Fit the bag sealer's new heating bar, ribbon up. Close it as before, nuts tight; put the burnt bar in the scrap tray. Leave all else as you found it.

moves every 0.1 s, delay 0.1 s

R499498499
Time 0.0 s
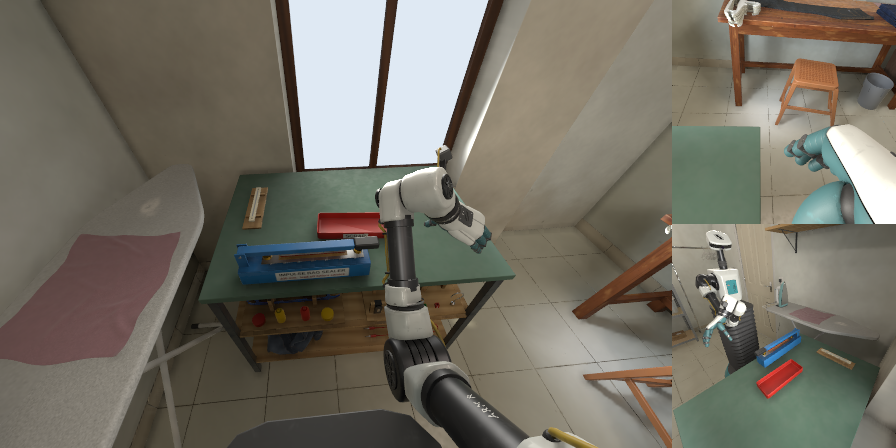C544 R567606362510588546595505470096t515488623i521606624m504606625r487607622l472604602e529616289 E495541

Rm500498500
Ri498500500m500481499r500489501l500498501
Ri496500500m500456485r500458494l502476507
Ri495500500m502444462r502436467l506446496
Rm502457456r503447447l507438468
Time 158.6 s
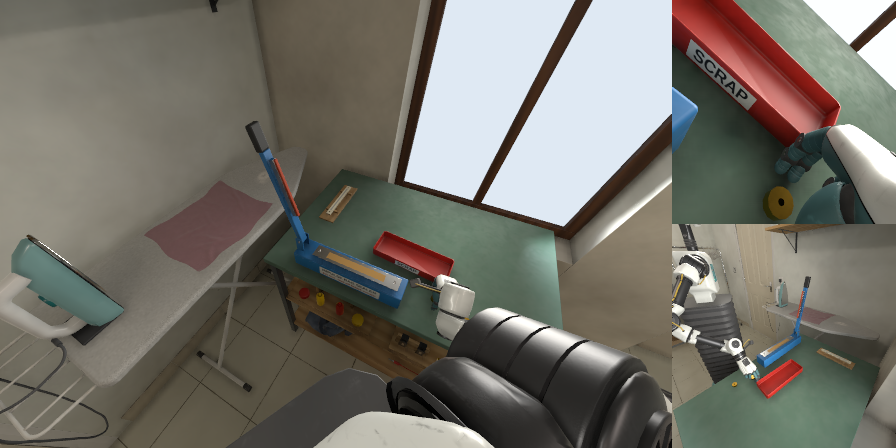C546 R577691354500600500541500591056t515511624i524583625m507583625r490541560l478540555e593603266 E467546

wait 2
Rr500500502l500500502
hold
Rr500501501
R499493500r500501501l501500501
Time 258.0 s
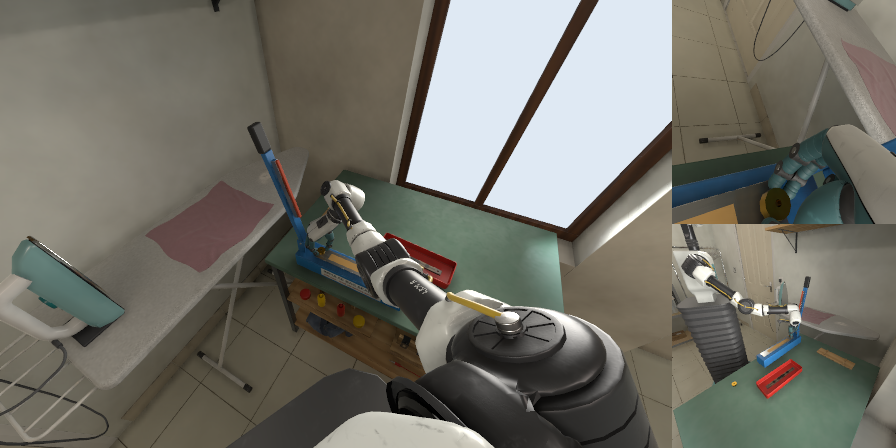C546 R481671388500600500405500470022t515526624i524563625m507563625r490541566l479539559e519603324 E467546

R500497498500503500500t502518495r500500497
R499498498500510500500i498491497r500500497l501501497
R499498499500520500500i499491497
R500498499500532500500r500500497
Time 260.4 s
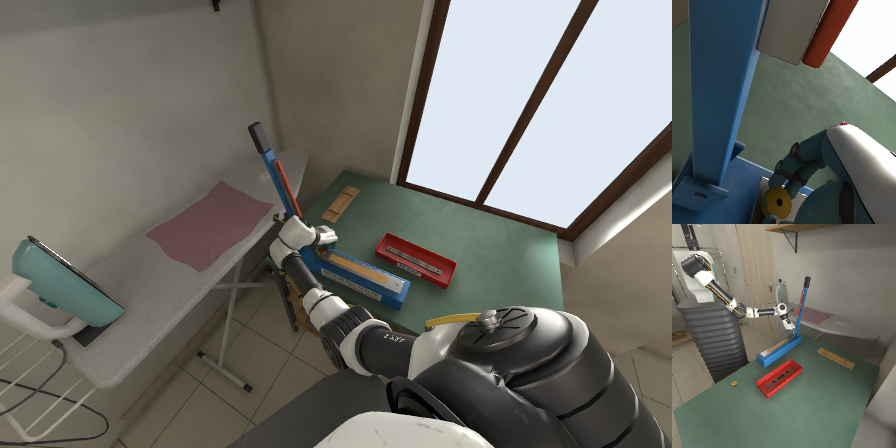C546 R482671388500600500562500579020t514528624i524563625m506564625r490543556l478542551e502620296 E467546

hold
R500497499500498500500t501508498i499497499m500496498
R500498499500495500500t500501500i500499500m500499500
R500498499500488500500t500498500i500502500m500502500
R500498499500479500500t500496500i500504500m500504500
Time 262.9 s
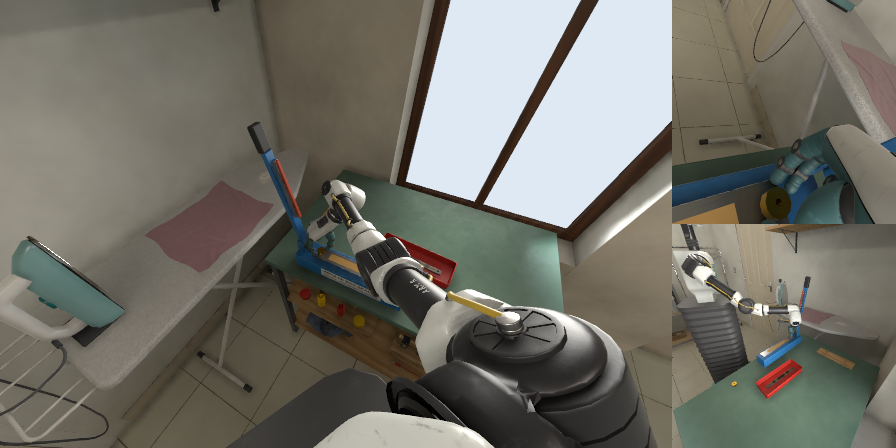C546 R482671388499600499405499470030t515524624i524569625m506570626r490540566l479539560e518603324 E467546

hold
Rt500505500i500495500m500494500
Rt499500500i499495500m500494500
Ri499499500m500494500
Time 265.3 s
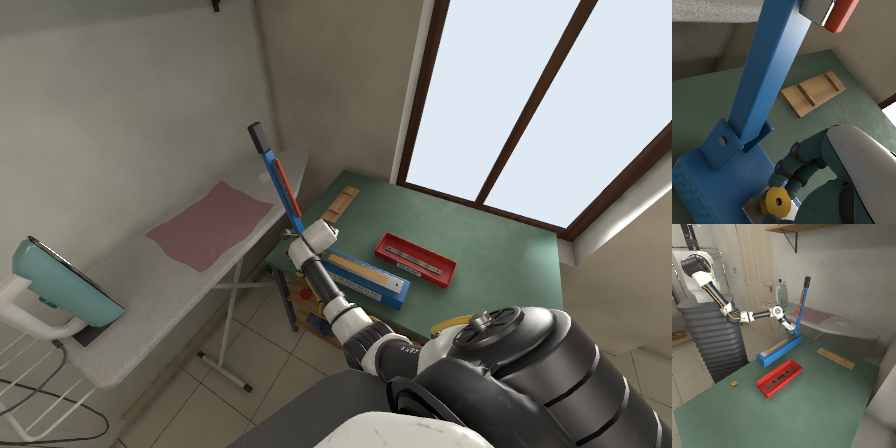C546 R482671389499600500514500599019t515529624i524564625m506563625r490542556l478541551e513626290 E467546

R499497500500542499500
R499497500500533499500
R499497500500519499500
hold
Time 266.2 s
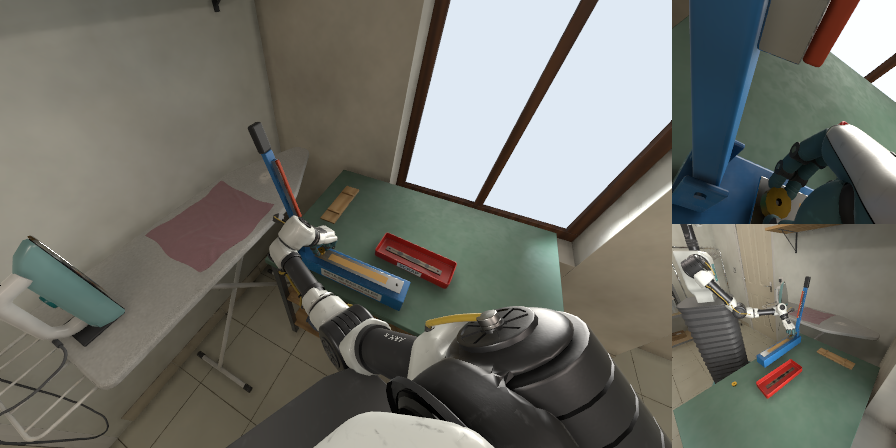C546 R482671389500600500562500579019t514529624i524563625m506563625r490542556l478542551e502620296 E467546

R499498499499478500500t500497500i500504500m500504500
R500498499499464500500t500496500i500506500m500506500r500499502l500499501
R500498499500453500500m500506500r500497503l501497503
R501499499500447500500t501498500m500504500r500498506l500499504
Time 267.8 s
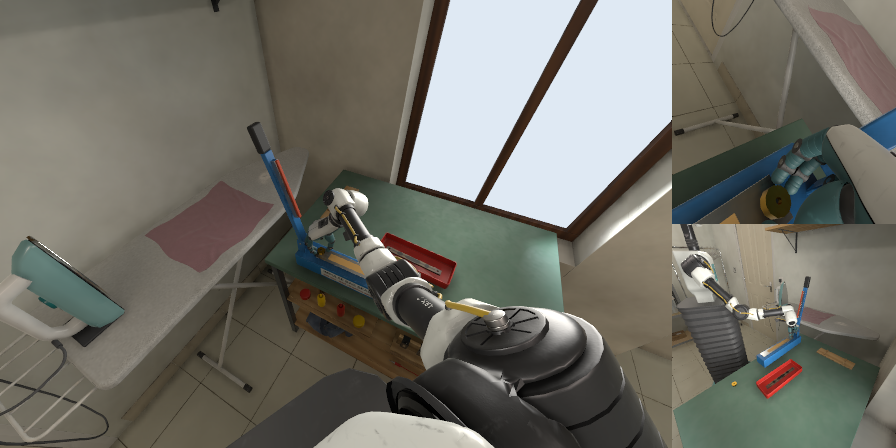C546 R482671389500600500401501489031t515524625i523570625m506569625r490541566l478539559e523609319 E467546

hold
hold
hold
hold
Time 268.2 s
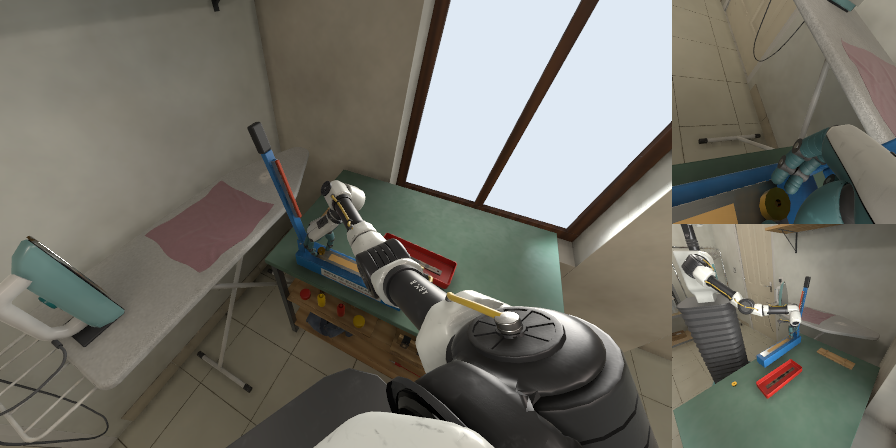C546 R481671388499600500405499470031t515524625i523570625m506570625r490541566l478539559e519603324 E467546

Rt500506500i500495500m500495500
R500498498
Ri500495500m500495500
Rt500500499i500495500m500495500
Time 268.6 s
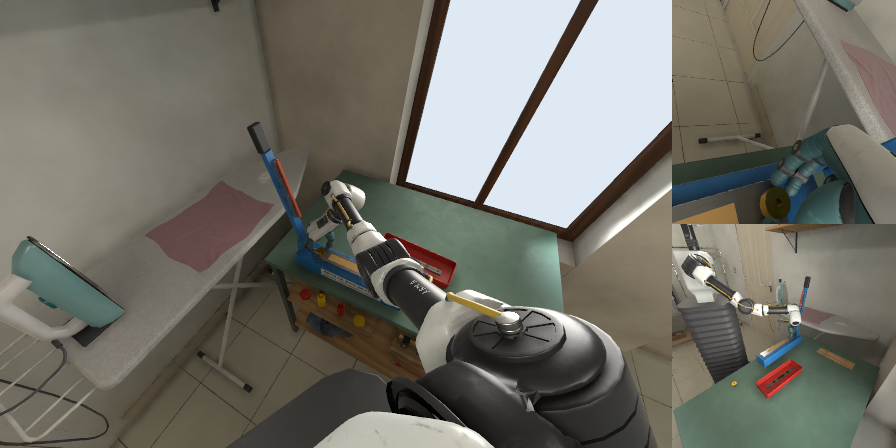C546 R481671389500600500405500470024t515527625i523567625m506566625r490541566l478539559e519603324 E467546

Ri500499500m500495500
Rt500502500m500499500
Rt501509499i500497499m500498499r500500499
Rt502515496i499494498m500496497r500500497l501501498
Rt501514496
Ri499493498m500494497r500500497l501501497
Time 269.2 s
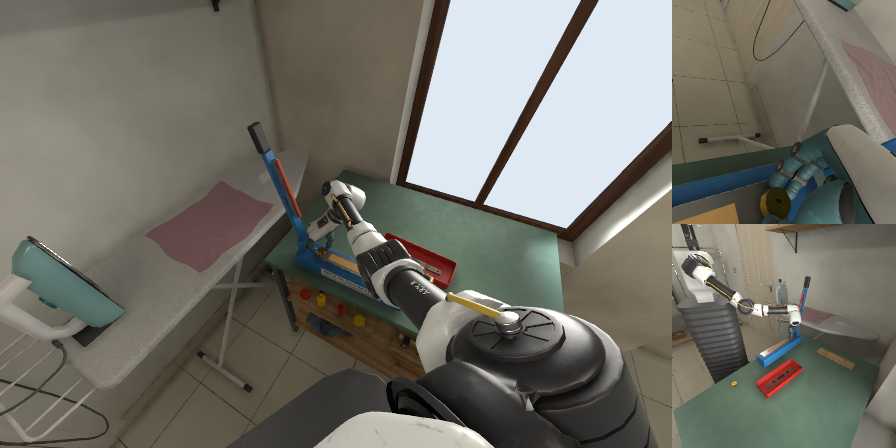C546 R482671388500600500405500470020t515529624i524565625m506564626r490541565l479539559e519603324 E467546

Ri499492498r500500497
Rt502513497m500493498l500500498
R500497498500503500500r500500497l500500498
R500498498500510499500l500500498
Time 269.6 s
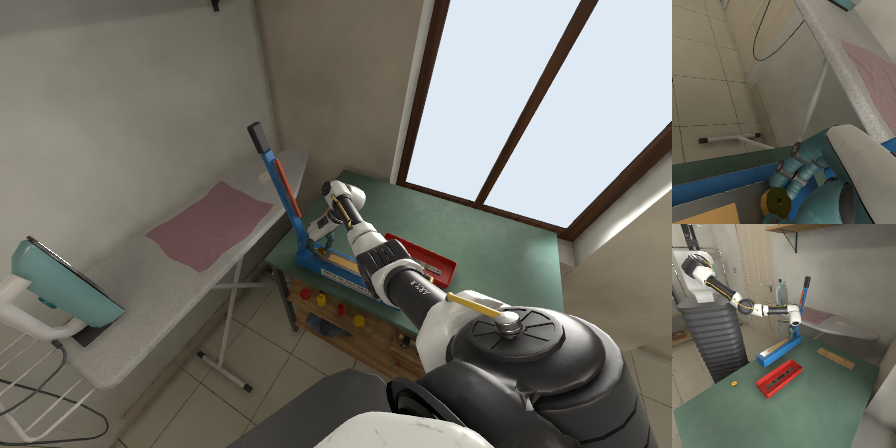C546 R482671388500600500405500470019t515529624i523564625m506563625r490541561l479540555e519603324 E467546

R500498498500520499500t502515496r499500497l500501498
R500498498500532500500i499492498l500501498
R500498498500541500500t503516496m500493497r500501498l500501498
R500498498500546500500t503518495i499491498m500492497r500501498l500501498
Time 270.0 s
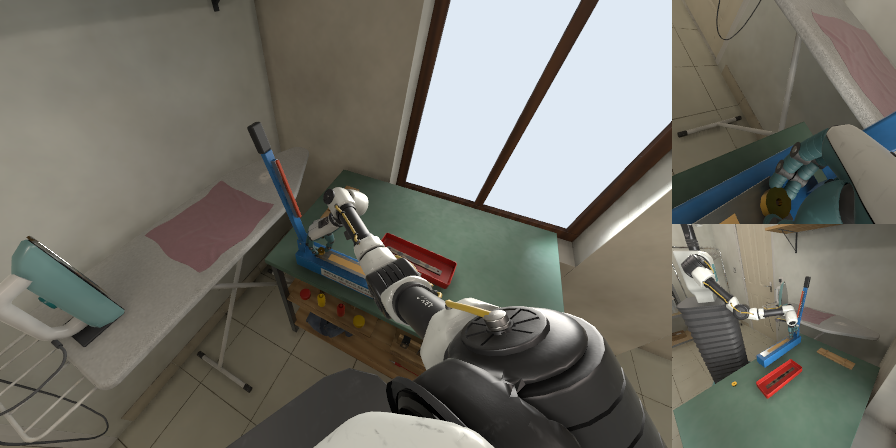C546 R482671388500600500400500500019t514529624i524564625m506563625r490541558l478541553e524611317 E467546

R500498498500547500500t503517495i499490497m500491496
R499498498501548500500r500501499
R499498498501548500500t504517495
R499498498501548500500
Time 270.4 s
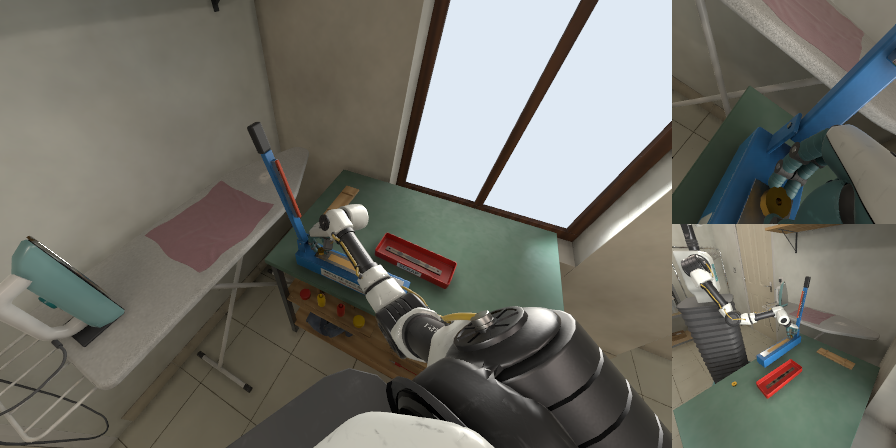C546 R482671388500600499418500558019t513530624i524564625m507563625r490542556l478542551e529622303 E467546

R499498499500549500500
R499498499500548499500
R499498499500549499500
R499498499501548499500
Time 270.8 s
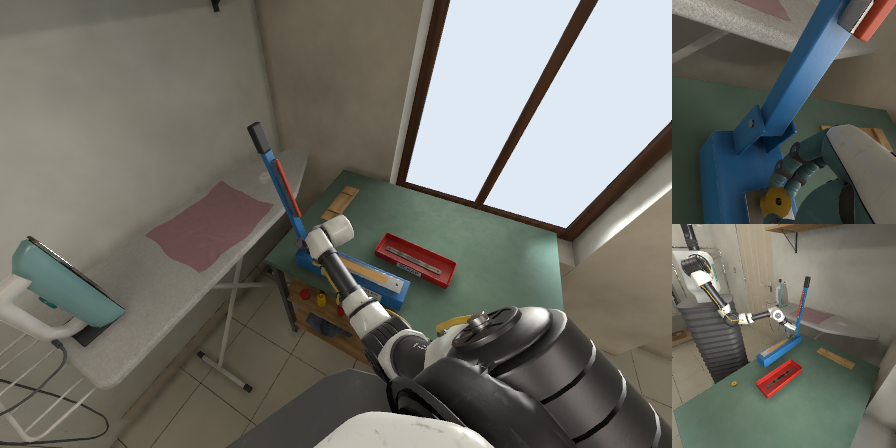C546 R482671388499600499468500595019t514530624i525564626m507563625r490542556l478542551e522626293 E467546

R499498499501548499500
R499498499500548499500
R499498499500546499500
R499498499500541499500
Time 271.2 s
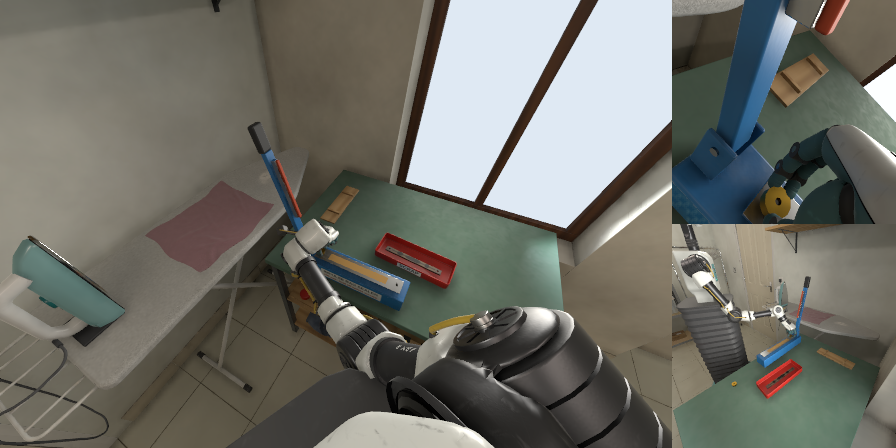C546 R482671389499600500530500595019t514530624i525564625m507563625r490542556l478542551e510625291 E467546

R499497499500532499500t505517495r499501499
R500497499500518499500
hold
hold
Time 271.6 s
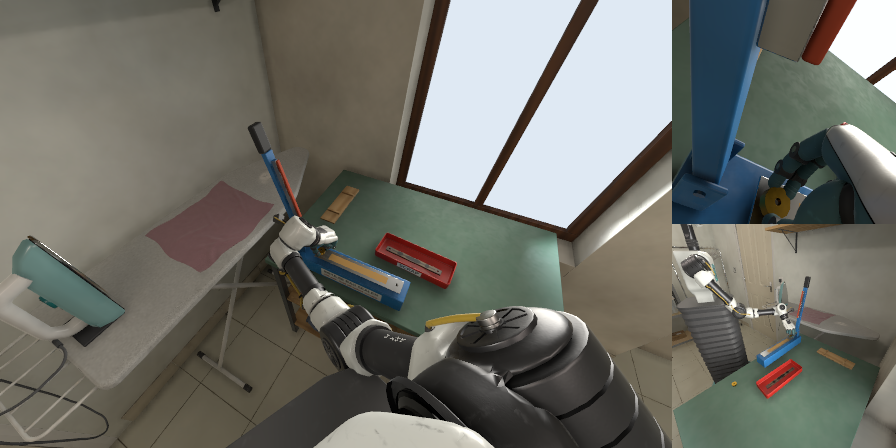C546 R482671388500600500562500579019t515529624i525564625m507563625r490543556l478542551e502620296 E467546

R499497500500500500500
hold
hold
R499498499500498500500t503515496i498492498m499494498
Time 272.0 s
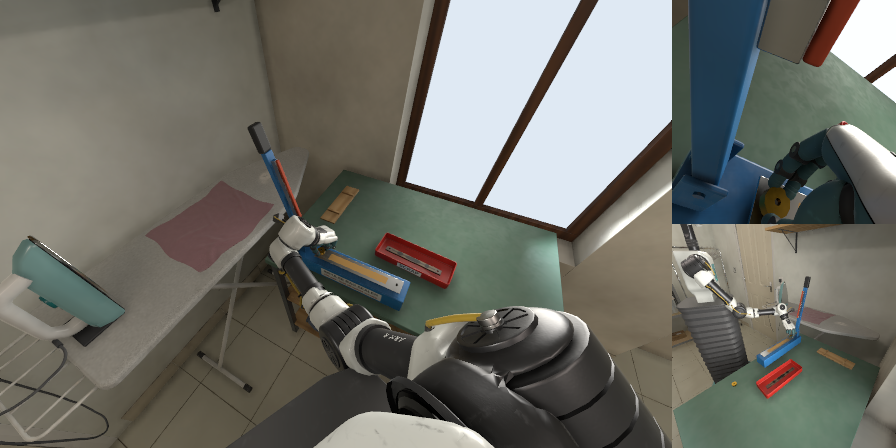C546 R482671388500600500562500578019t516529625i524564625m507562625r490543556l478542551e501620296 E467546

R499498499500495500500t501506498i499497499m500497499
R499498499500488500500t500499500i500501500m500501500
R500498499500479501500t500497500i500503500m501503500
R500498499500464501500t500496500i500504500m500505500
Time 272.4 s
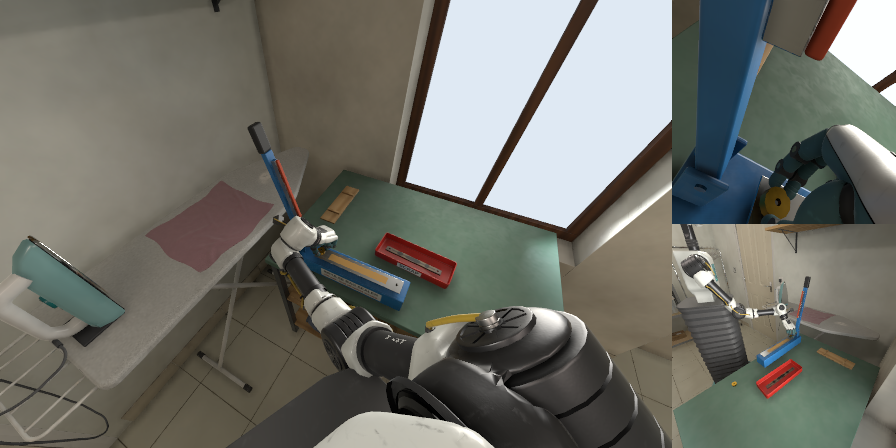C546 R482671389500600500554500584021t516528625i524565626m506563625r490543556l478542551e503621295 E467546

R500499499500453500500t500495500i500505500m500506500r500499504l501498502
R500499499501446500500t500497500i500503500m500506500r500499503l501497503
R500498499501446500500m500503500r500498507l501498505
R500498499500445501500r500499504
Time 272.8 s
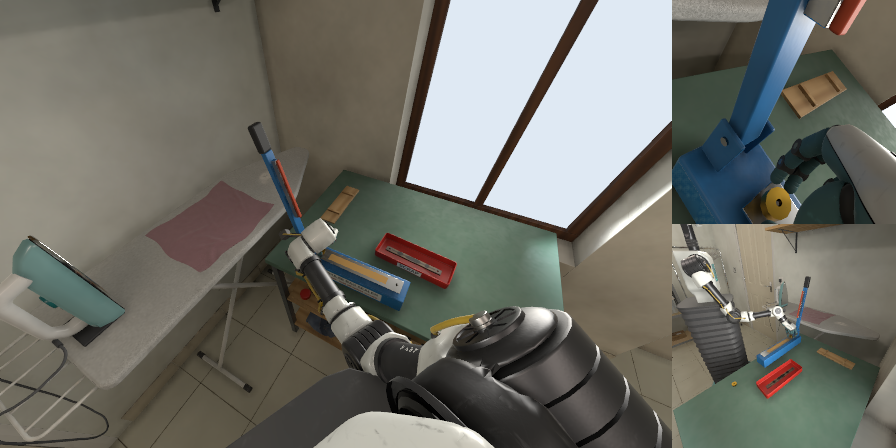C546 R482671389500600500497500600032t515523625i524570626m507570625r490542559l479539553e512626291 E467546

R500498498500446500500m500499500l500500503
R500498499500445500500r500500502
R500499499500445500500r500500502l500500502
R500498499499445501500r500500502
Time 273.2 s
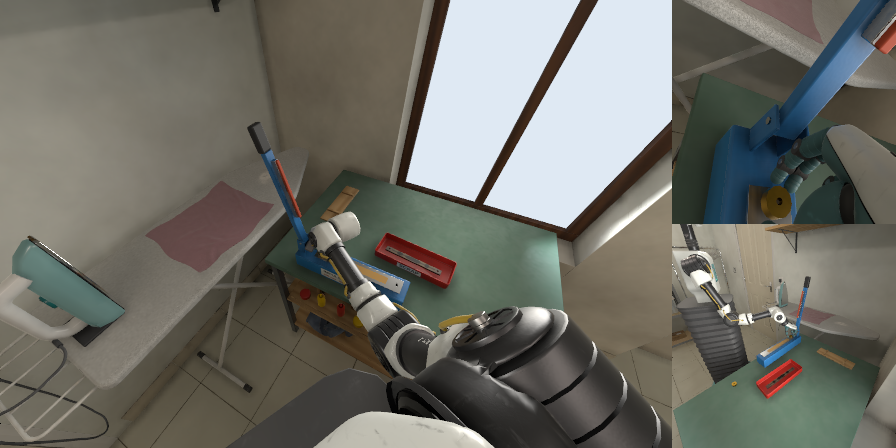C546 R482671389501600500432500574032t515523625i524570626m507570625r490541563l478539557e525625296 E467546

R500498499499445501500r500500502l501500502
R500498499499446501500r500500502
R499498499499448501500
R500498498499455500500
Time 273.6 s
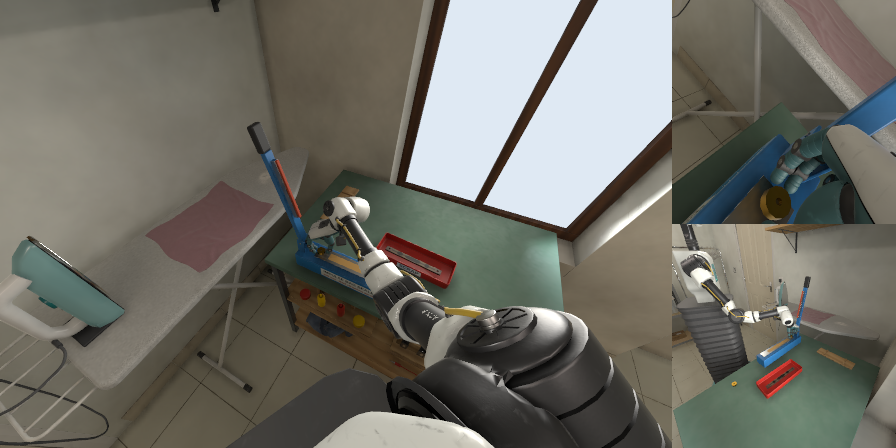C546 R482671389500600500401500512032t515523625i524570626m507570625r490541565l479539559e528617310 E467546

R499497498500464500500
R500497497500478500500
hold
hold
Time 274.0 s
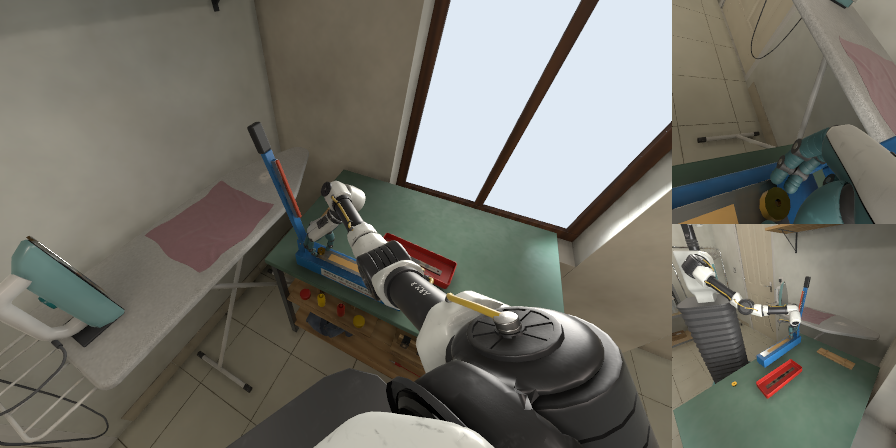C546 R482671388500600500405500470032t515523625i524570626m507570625r490541566l479539559e519604323 E467546

hold
hold
Rt500506500i500494500m500495500
R499498499
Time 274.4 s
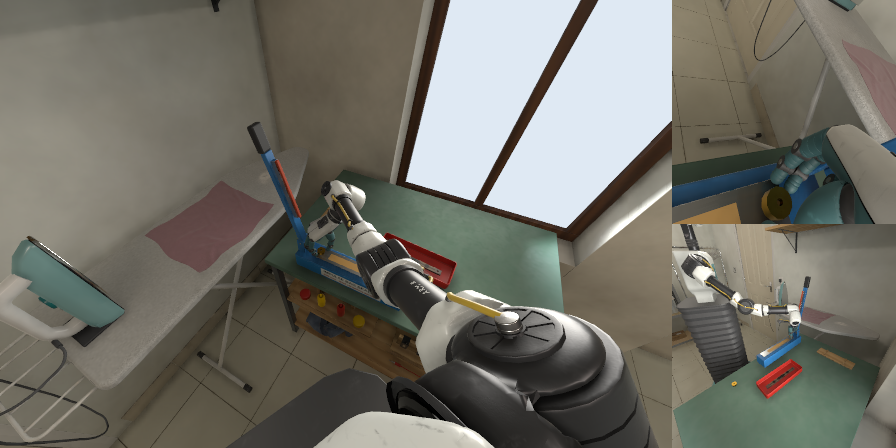C546 R482671388500600500405500470031t515523625i524570626m507570625r490541566l479539559e519603324 E467546

Ri500494500m500495500
Rt499505500i499493500m500495500
Rt500503499i499497499m500499499
Rt500509497i499495498m499496498r500500499l500500499
Rt501516495i499493497m499494497r500500497l500500497
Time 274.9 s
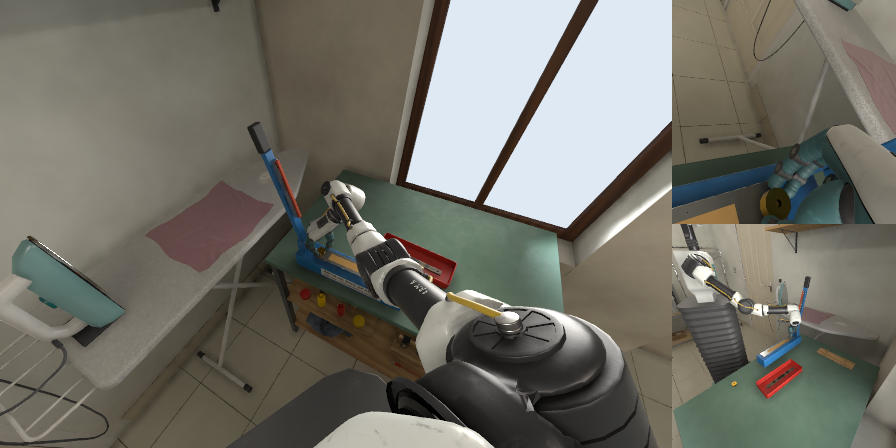C546 R482671388500600500405500470022t515528625i524564626m507565626r490541566l479539559e519603324 E467546

Rt502518495i499491497m499492497l501500497
R500498499500503500500i498491497r500500497
R500498499500510500500i498490497r500500497l501501497
R500498499500520500500
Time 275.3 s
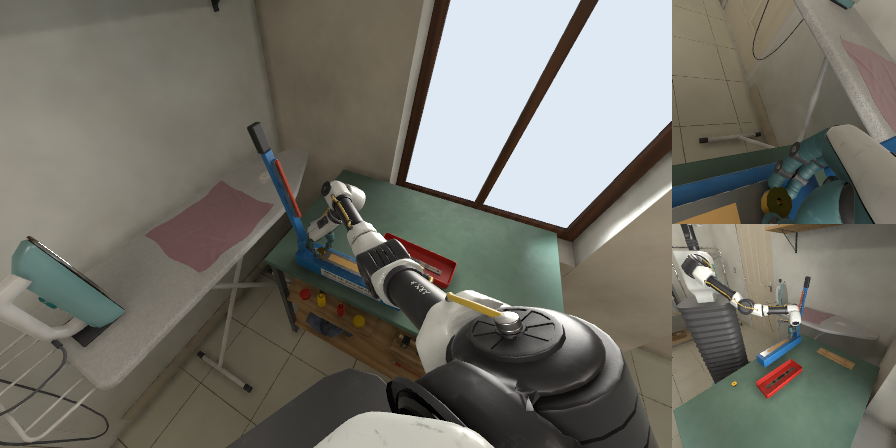C546 R482671388500600499404500472019t515530624i524564625m506564625r490541562l479539556e519603324 E467546

R500498498501532500500t501516495r500500497
R499498498501541500500r500501497l500500498
R499498498500546500500
R499498499500548500500
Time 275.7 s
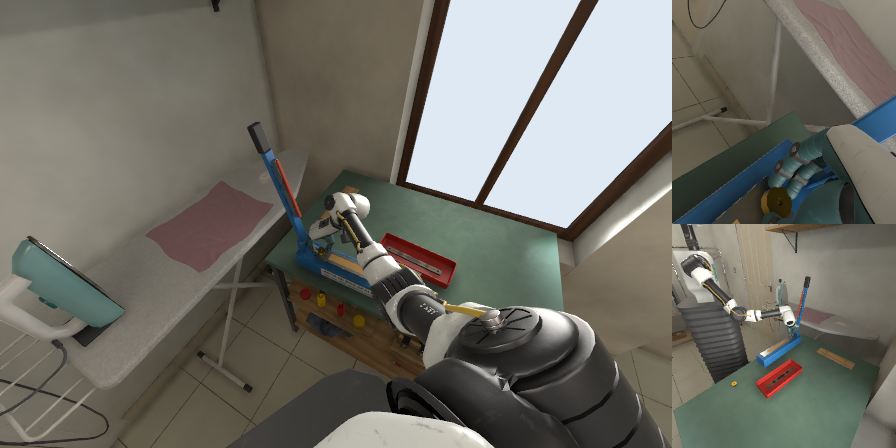C546 R482671388500600500401500515019t515530624i524564625m505564625r490541559l479540553e527614314 E467546

R499498499500548500500r500501498l500501498
R499498499501547500500
R500498499500547500500
R500498499500548500500r500501499l500501499
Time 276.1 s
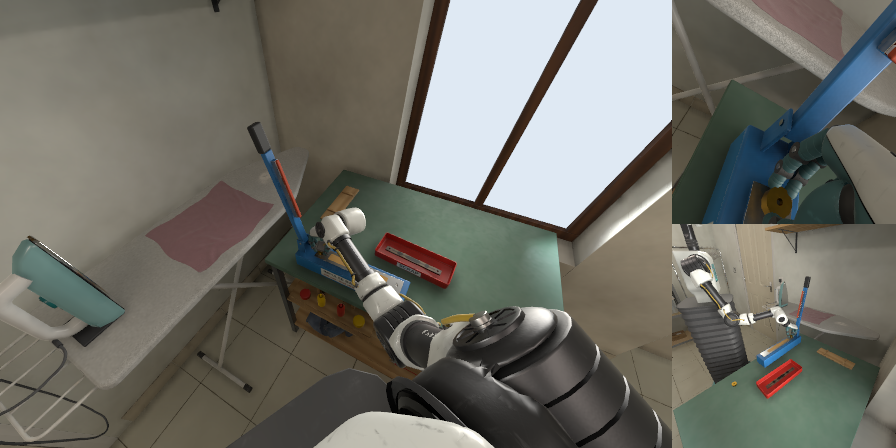C546 R482671388500600500428500570019t515530624i524564625m505564625r490542557l478541551e528623300 E467546

R500498499500549500500
R500498499501548499500
R500498499501548499500
R500497500500548499500
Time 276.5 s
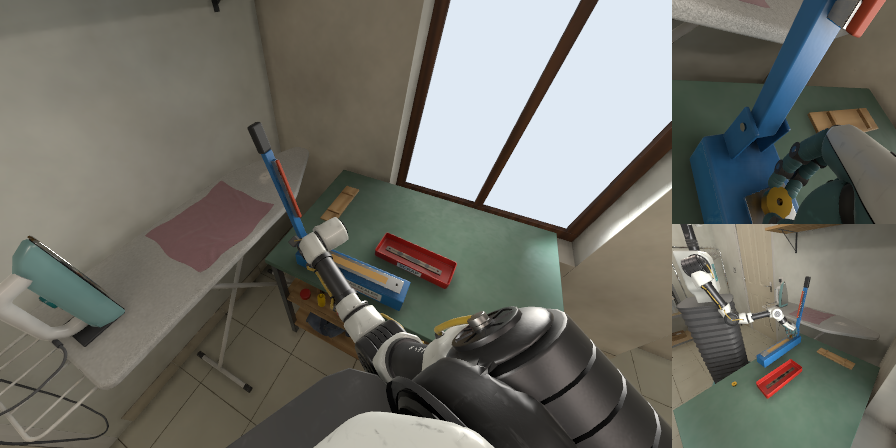C546 R482671388499600500483500599019t515530624i524564625m505564625r490543556l478542551e519627291 E467546

R500497500500549499500
R500497499500546499500
R501497499501542499500
R501497499501532500500
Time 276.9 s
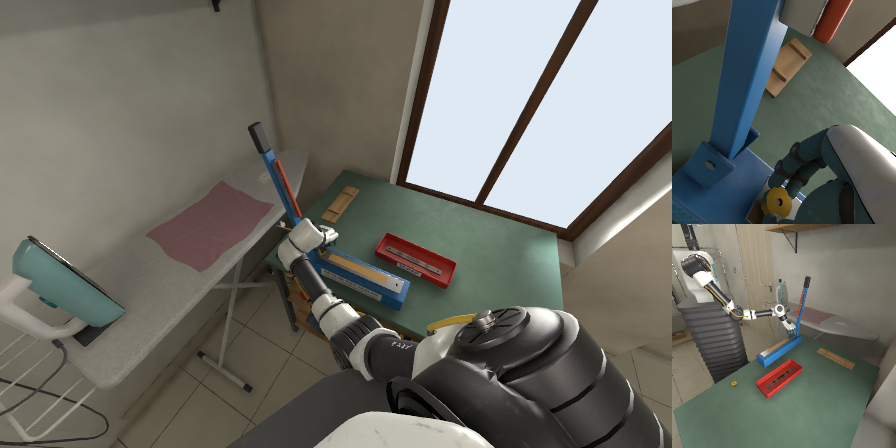C546 R482671388500600500543501590019t515530624i524564625m505564625r490543556l478542551e507623292 E467546

R501497499501518500500
hold
hold
hold
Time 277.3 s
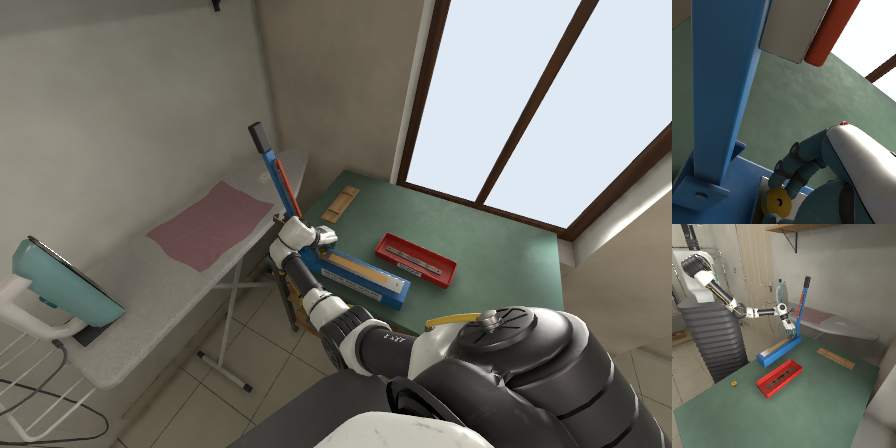C546 R482671388500600501562500578019t515530624i524563625m505564625r490543556l478542551e502620296 E467546

R500497499500498500500t501510498i499494499m500496499
R500497499500495500500t500502500i500499500m500499500
R501498499500487500500t500498500i500502500m500502500
R500498499500478500500t500497500i500504500m500504500
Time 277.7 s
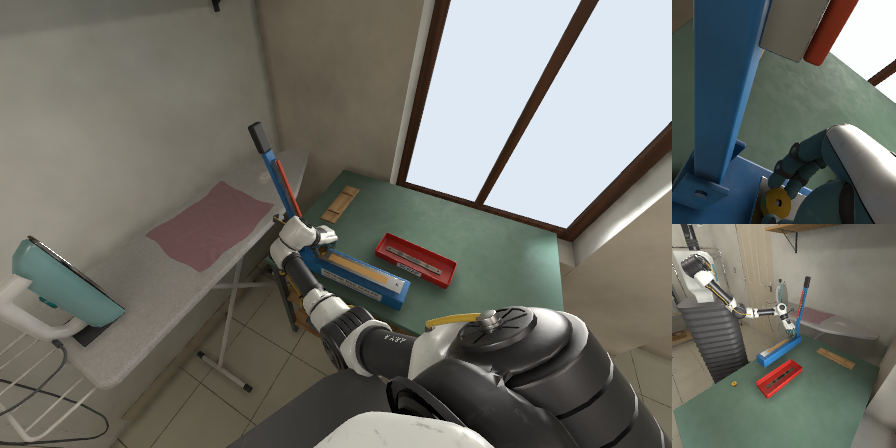C546 R482671389500600500559500581020t515528625i525564626m505564625r490543556l478542551e502620295 E467546

R500498499500465500500t499496500i500505500m500505500
R500499499500453500500i500504500m500503500
R501499498500446500500r500499502l500499501
R500498498500445500500m500501500r500497503l500499503
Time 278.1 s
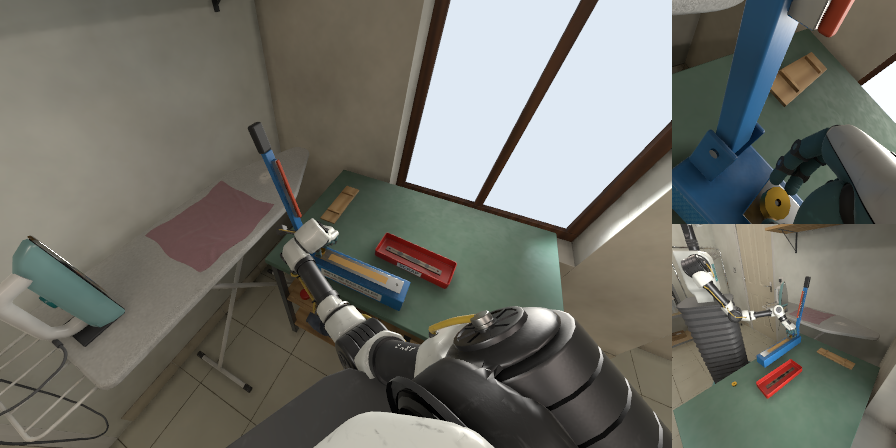C546 R482671389500600500515500599029t515524625i525569626m505569625r490543556l478542551e509624291 E467546

R499498499500445501500i499501500m501501500r500498506l501498506
R499498499500446501500r500499504
R499498499500446501500r500500503l500499503
R499498499500446501500r500500502l500500502
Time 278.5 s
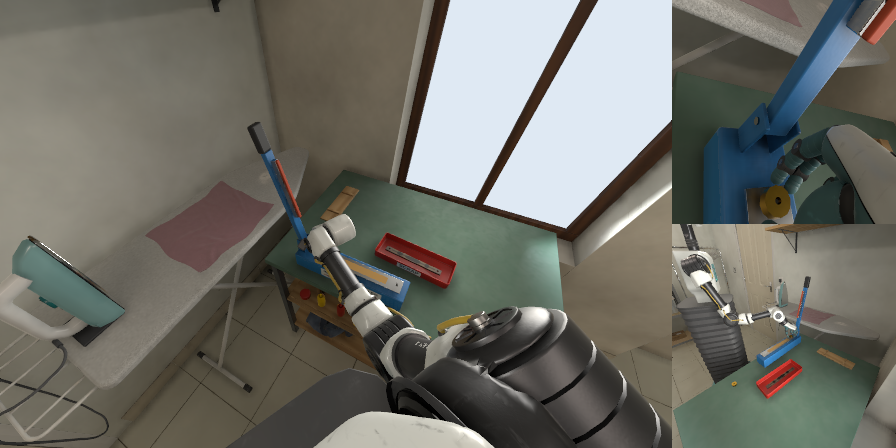C546 R482671389501600500447501585030t515524625i524570626m506569625r490541562l479539556e522626294 E467546

R499498499500444501500r500500502l500500502
R499498499500444501500r500500502
R499497499499445501500r500500502l500500502
R499497499499449501500r500500502
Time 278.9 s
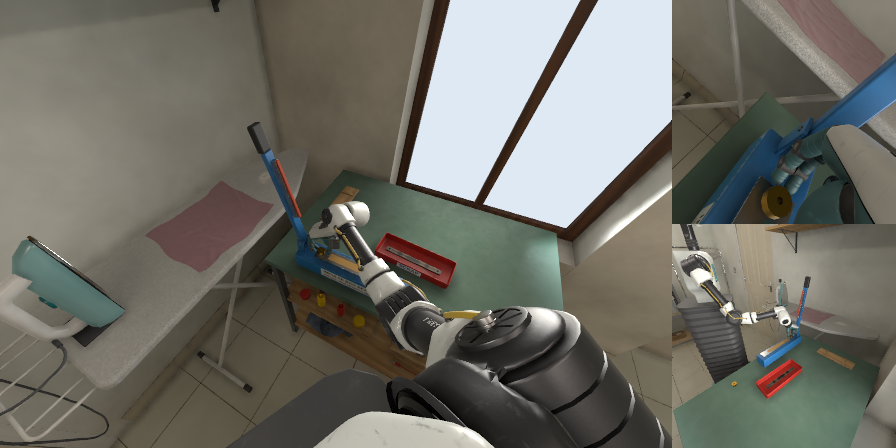C546 R482672389501600501404500528031t515524625i524570626m506569625r490540564l478539558e529620306 E467546

R499497499499455500500
R499497498500464500500l501500501
R499497498500478500500
hold
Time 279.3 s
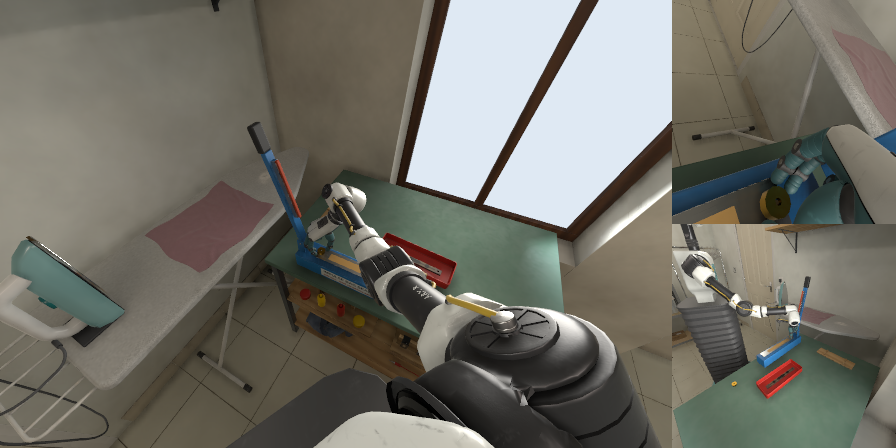C546 R482671388500600500404500474031t515524625i524570626m506569625r490540566l479539560e521606321 E467546

hold
R500497498500500500500
hold
Rt500507499i500494499m500495500
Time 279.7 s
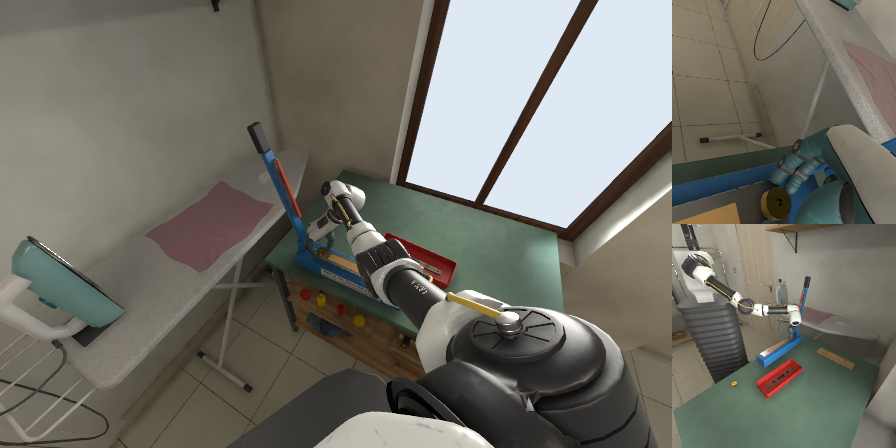C546 R482671388500600500405500470031t515524625i524570626m506569625r490540566l479539560e519603324 E467546

hold
Rt500506500i500494500
R500498498t500499500i500496500m500495500
Rt500503499i499500500m500499499
Rt501510497i499498499m500496498r500500498l500500498
Rt502518495i499495498m499494497r500500497
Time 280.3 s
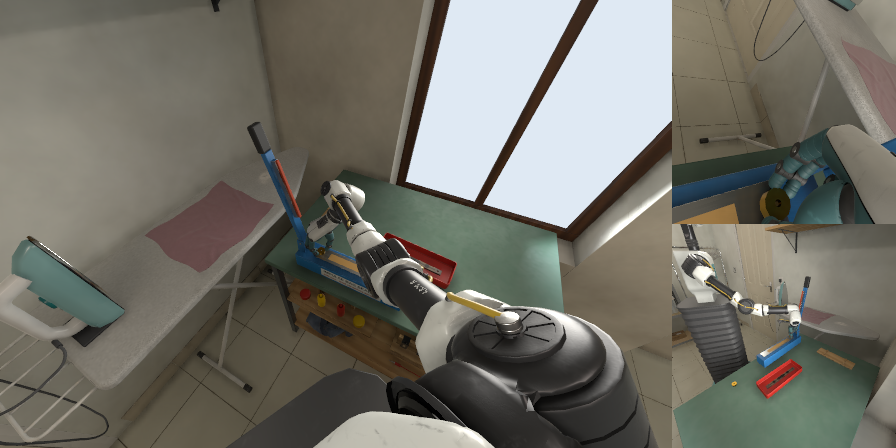C546 R481671388500600500405500470022t515527625i524564625m506565626r490540566l479539560e519603324 E467546

Ri499493498m499493497l501500497
R500498499500503500500t501516495m500492497r500500497l501500497
R499498498500510500500i499493498r500500497
R500498498500520500500l500500498
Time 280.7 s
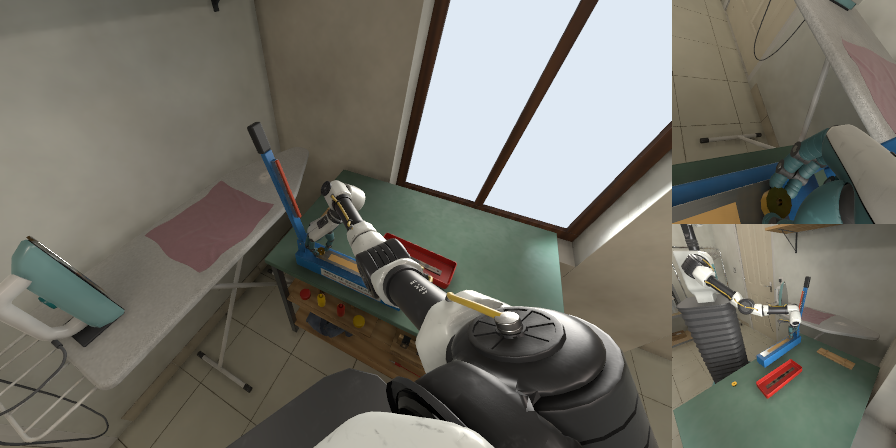C546 R482671388500600500404500471019t515530624i523564625m506565625r491540563l479539557e519603324 E467546

R500498498500532500500r499500497l500500498
R500498499500541500500
R499498498501546500500r500501497l500501498
R499498498501547500500
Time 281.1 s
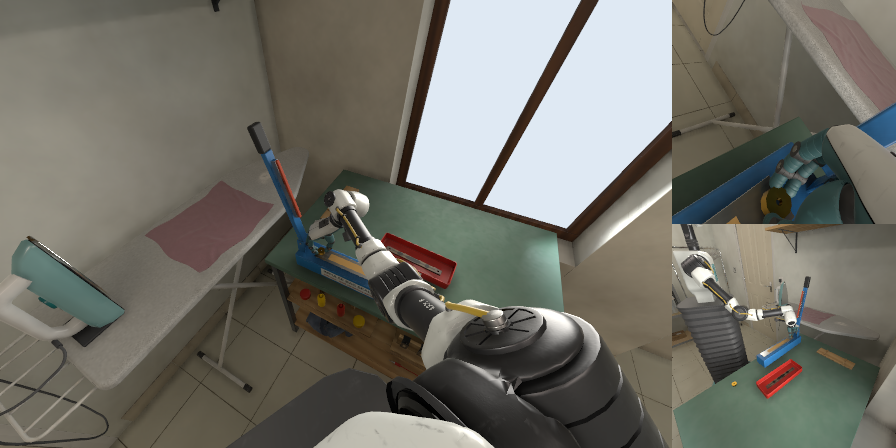C546 R482671388500600499400500507019t515530624i524564625m507565625r490540559l479539554e527614314 E467546

R499498499501548500500
R499498499500548500500m499491497r499501498l500501498
R499498499500549500500
R500498499500549500500
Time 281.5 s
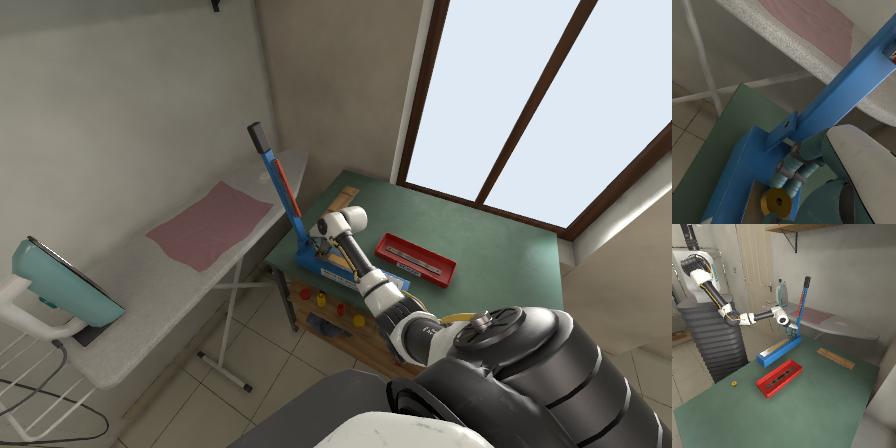C546 R482671388500600500423500564019t515530624i524564625m507565625r490541557l479541552e528623300 E467546

R500498499500548500500t502516496r500502499l500501499
R500498499500548499500
R500498499500548499500
R500498499500548499500
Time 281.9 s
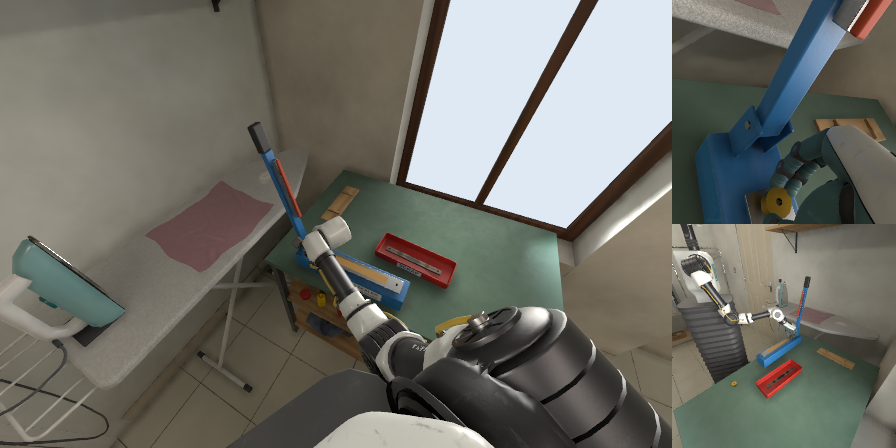C546 R482671388499600499476500597019t515530624i524564625m506565625r490543556l478542551e519627291 E467546

R500498499500548499500
R500498499500546499500
R500498499501541499500
R500498499501532499500
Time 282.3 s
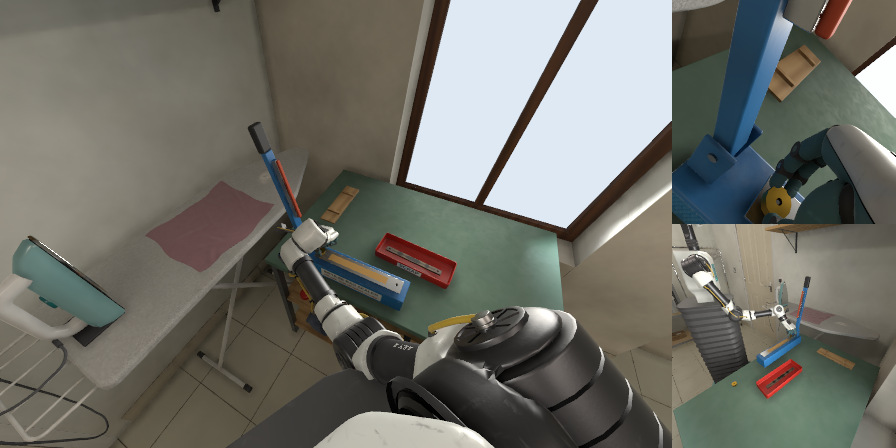C546 R482671388500600499536501593019t515530624i524564625m506565625r490543556l478542551e507623292 E467546

R501498499501518500500
R501497499500507500500
hold
hold
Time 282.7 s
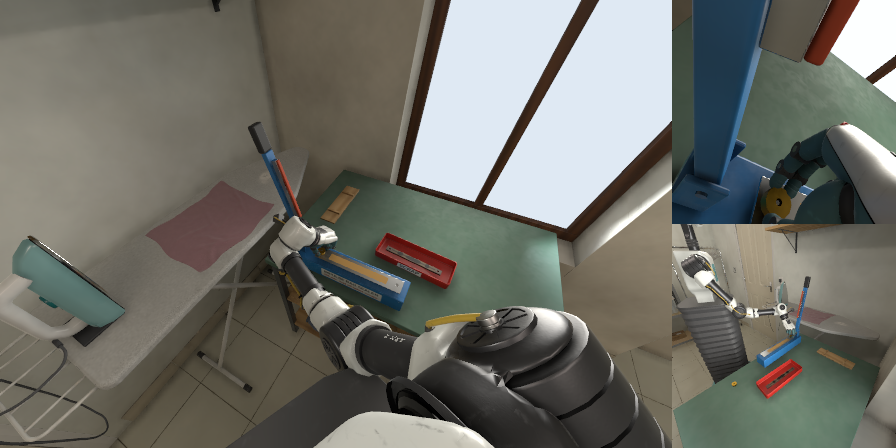C546 R482671388500600500562500579019t515530624i524564625m506564625r490543556l478542551e502620296 E467546

R500498499500498500500t501514496i499494498m500493498
R500498499500494500500t500506498i500498499m500497499
R500498499500487500500t500499500i500501500m500501500
R500498499500479500500t500497500i500503500m500503500
